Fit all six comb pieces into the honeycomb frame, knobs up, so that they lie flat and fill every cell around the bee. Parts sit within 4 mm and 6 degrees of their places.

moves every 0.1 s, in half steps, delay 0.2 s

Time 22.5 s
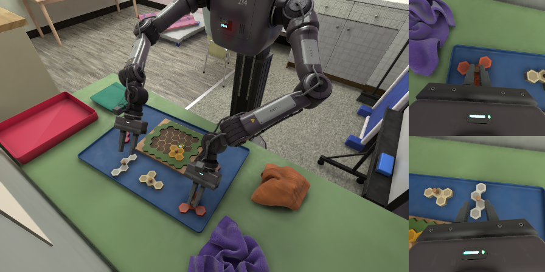C546 R426662383479574436405500532036e436599504 L490671335467575443413500549011e586602399

L498446523502506499500
L495450538499514498500
L492466559499522498500
L488482577500528500500
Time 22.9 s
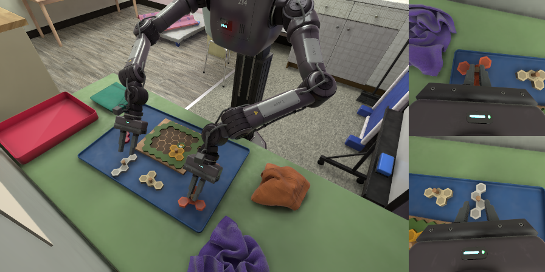C546 R426662383479574436405500532036e436599504 L489661337466576444414500551011e588599398

L486494590500532500500
L486498597500536500500
L486500600500538500500
L486500600500538500500
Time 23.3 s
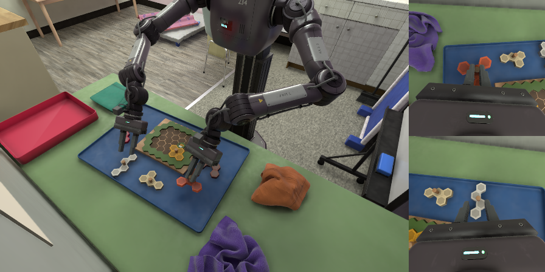C546 R426662383479574436405500532036e436599504 L487657353456575451426501567011e595598398

L486500600502536499500
L486500600502536499500
L488498598501536502500e507496499
L490498594501536502500
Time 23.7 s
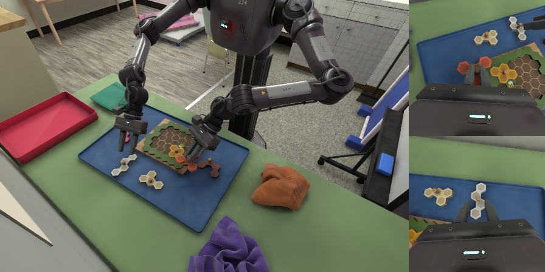C546 R426662383479574436405500532036e436599504 L484657375444575465448501585011e600597399

L490498586500532500500
L491502574500526500500
L492506556500520500500
L495510538500514500500
